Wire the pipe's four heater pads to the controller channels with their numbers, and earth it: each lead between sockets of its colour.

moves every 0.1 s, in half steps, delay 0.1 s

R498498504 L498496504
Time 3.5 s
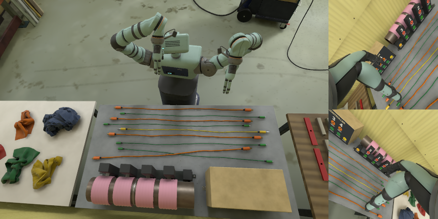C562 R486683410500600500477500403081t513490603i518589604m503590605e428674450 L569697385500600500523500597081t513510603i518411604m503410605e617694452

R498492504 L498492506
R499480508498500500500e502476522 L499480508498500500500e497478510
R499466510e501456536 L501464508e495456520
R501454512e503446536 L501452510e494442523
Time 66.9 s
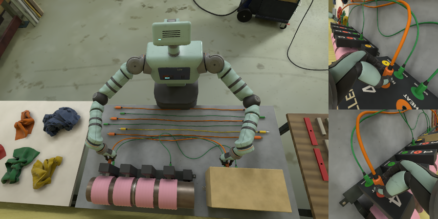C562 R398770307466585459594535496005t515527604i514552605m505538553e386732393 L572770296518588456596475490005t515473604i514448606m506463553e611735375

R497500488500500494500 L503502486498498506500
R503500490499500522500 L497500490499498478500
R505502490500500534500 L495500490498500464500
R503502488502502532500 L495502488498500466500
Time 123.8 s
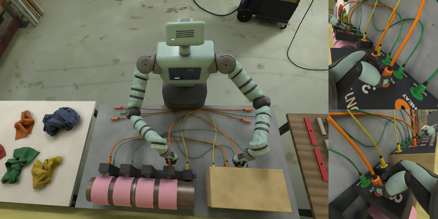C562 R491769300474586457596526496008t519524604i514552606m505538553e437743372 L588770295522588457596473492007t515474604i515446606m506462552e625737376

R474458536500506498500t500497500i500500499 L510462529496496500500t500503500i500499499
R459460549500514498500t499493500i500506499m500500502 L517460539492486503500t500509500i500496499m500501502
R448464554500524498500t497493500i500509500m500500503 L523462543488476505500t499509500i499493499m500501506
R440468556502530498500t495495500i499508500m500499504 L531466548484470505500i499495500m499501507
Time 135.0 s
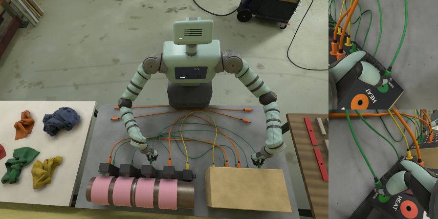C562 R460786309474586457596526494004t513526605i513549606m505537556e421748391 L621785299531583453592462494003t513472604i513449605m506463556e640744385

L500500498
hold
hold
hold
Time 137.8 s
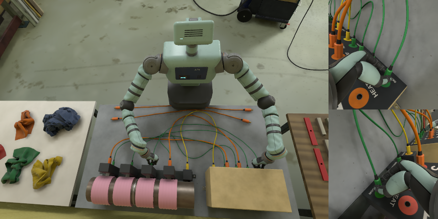C562 R461786303474586457596526494003t515527604i514548606m505538553e425747387 L621786292531583455592462494003t513471604i513450605m506462553e635743379

R502498496
R506498498
R500494498
R494490498t496511497i502487495 L500498496500500500500
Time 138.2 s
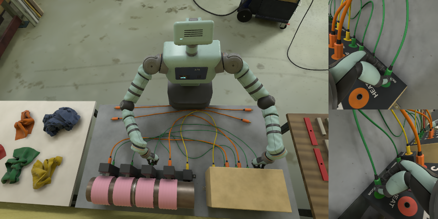C562 R461786302474586457596526494003t515527604i514548606m505538553e425747387 L620786292531583455592462494003t514471604i513450605m506462553e635743379

R490496497
R488504497 L500496498
R494510496
R504510496
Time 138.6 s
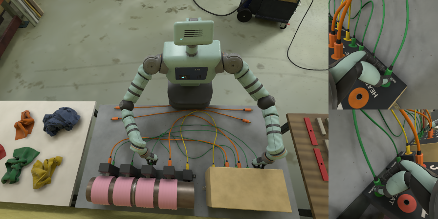C562 R460786302474586457596526494004t513526605i515547606m505538553e424747387 L621786292531583455592462494003t514471604i513450605m506462553e635743379

R508500493 Lt497490496
R506492494
R499492492
R495496490
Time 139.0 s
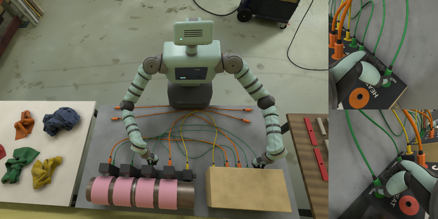C562 R461786302474586457596526494004t514526605i515547606m505538553e425747387 L620786292531583455592462494003t513471604i513450605m506462553e635743379

hold
Ri500489496
hold
hold
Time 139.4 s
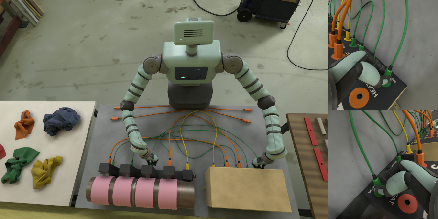C562 R460786301474586457596526494004t514526605i515547606m505538553e425747386 L621786292531583455592462494003t513471604i513450605m506462553e635743379

R497498490t499519493i503483493 L499496490500502500500t499484494i503516493m500501500
R497498484498498502500t500525489i505477488 L499496486500504498500t500478491i504522490
R499500482499498516500i505476488 L497496486499502484500
R501500484502500526500t498524490 L495498484498500474500t499477491
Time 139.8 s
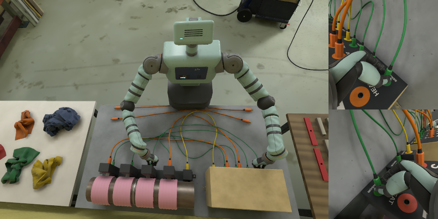C562 R461786301474586456596527495003t515527604i513547606m505538553e426747386 L621786291531583454592461493002t514471604i514451605m506462553e634743378

R497500486500500504500i505475487 L497500486500500494500
R491500487499500478500 L503498486501500522500
R487500487498500466500 L507498487502500536500
R487498487496500468500t498522491i505474487 L505496490500500532500
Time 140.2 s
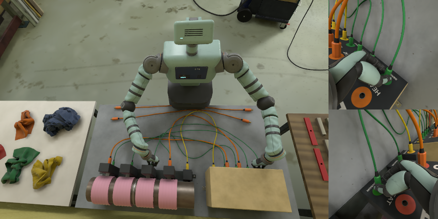C562 R461786300472586457596529495002t517528604i514548606m505538553e427746384 L621786290533583455591459492001t514470604i514450605m506463553e633742377

R491500489498500494500 L499498490498500506500
R499502486501500522500 L493500490499500478500t499480491i504523489
R501504486502500534500 L491500491498500464500
R501504488500500532500 L491500489496500466500
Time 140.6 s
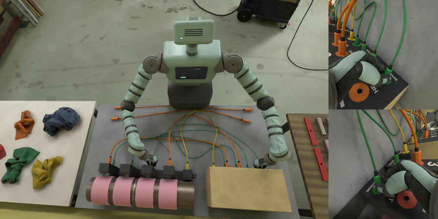C562 R460786299477587456597524495001t519529604i513548606m505538553e426746385 L621786290529584455593464492001t513470604i514449605m506463553e633742376

R495500488498502506500 L495496488498500494500
R491500491499502480500 L501494490501500520500
R492500497499500482500 L502496496501500520500
R494502500 L500496500
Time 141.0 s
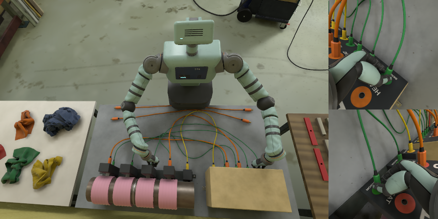C562 R461786299472585456596529495001t521529604i513548606m505538553e427746384 L621786290533582454591459492001t514470604i513450605m506463553e633742376

R494502500 L500498500
Rt494522490
hold
hold
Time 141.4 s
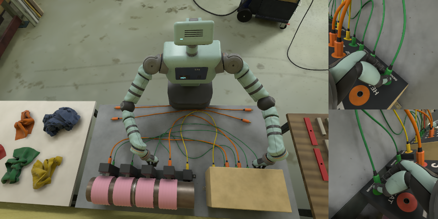C562 R461786300474586456596526495001t520529604i513548606m505538553e426746385 L621786290531584454592462492001t513470604i513450605m506463553e634742377

R493498492500488500500t495524489i505472485 Lt498484494i503518493
R491496487500480502500t496526488i506470484 Lt499494498i501506498
R493498484501486516500t495526488i506470483 L498496496t500501500i500499500
R497500486502494526500t496525488 Lt500501500i500499500
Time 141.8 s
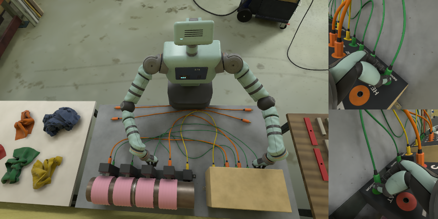C562 R460786299477586454596527503001t521530603i514548606m505538553e426745384 L621786291531584454592462492002t513471604i513450605m506463553e634742377

R495500486500500504500 Lt500502500i500499500
R489498487497500478500 Lt500502500i500498500
R485498491496500464500 Lt500507500i500495500m500500501
R485498491496502466500 Lt500511500i500490500m500501504
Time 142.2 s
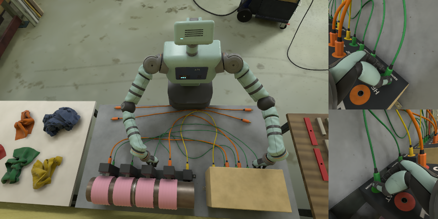C562 R460786298477586454596529506000t524531603i514548606m505538553e427745383 L621786290530584454592462492006t513473604i513447605m506463553e633742377

R491498491498502494500 Lt500509500i500492500
R497500490500500524500 L500498500m500500505
R501500488502500536500 Lm500500505
R501500488502502532500 Lm500500505
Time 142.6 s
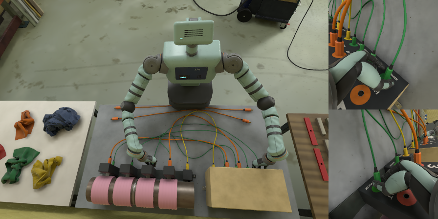C562 R460786298481587453597524506000t524532602i513549606m505538553e427745384 L621786290531583454592462492019t513482604i513438605m506464557e634742377

R495500488498502506500
R489498491497500480500
R490500497497500480500
R492500501
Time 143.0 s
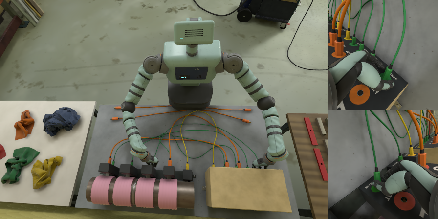C562 R460786298477586454595529506000t525532602i514549606m505538553e427744383 L621786290530584454592462492020t513483604i513438605m506464562e634742377

R494500500
R496500498500502500500
hold
hold
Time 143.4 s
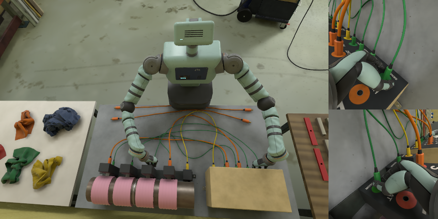C562 R460786298479586454596526506000t524532602i513549606m505538553e426745384 L621786290531584454592462492020t513483604i513438605m506464562e634742377

hold
Rt493523489
L496496500
hold
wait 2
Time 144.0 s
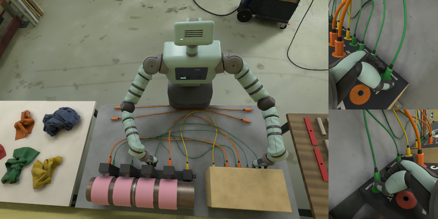C562 R460786298479586454596526505000t524532602i513549606m505538553e426745384 L621786290531584454592462492020t513483604i513438605m506464562e634742377

R494500500t496512496i503483494
Rt501500500i500499500
Rt500499500i500501500
R496500500t500498500i500501500
Rt499498500i500501499
